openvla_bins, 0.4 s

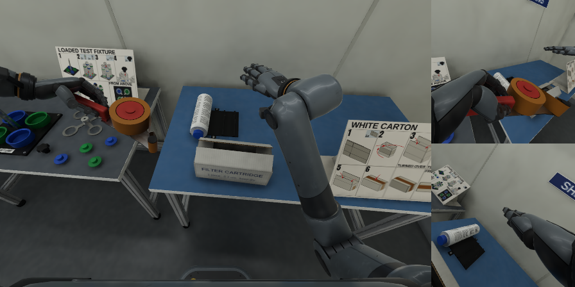R 129 -133 559, -10 26 96, -24 -94 23, 28, tips 58 103 74, 33 143 97, 6 153 101, -22 141 101. L -334 -99 525, 64 64 43, -35 74 -58, 16, tips 17 -31 123, 25 -63 125, 6 -63 123, -14 -61 121. Base. Head 0 52. Camera 1467, 0 -62 -78

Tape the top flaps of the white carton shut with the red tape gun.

142 169 144 125 126 123 73 128 128 128 128 128 128 128 128 128 128 128 128 198 118 119 197 137 188 2 128 128 128 128 128 128 128 128 128 128 128 128 128 128 128 128 128
